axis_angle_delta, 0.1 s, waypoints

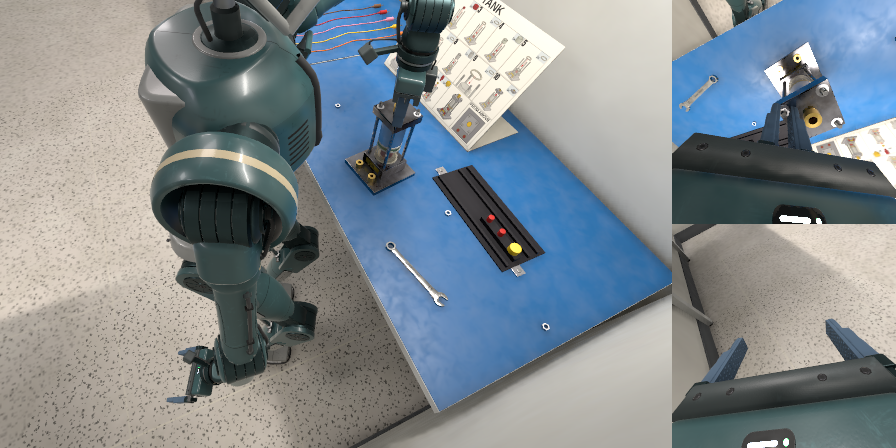R -183 -311 478, -82 -1 -57, -1 100 0, 110. L 321 86 1092, 1 -1 -100, 17 99 -1, 12. Base. Camera 165 -491 1568, 6 55 -84, 100 2 9

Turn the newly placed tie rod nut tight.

right position: 0.0 0.0 0.0; rotation: 0.05 0.98 -0.16 0.2
left position: -0.1 0.0 0.0; rotation: 0.05 0.15 -0.99 0.9; gripper: 0.9
base: 0.0 0.0 0.0
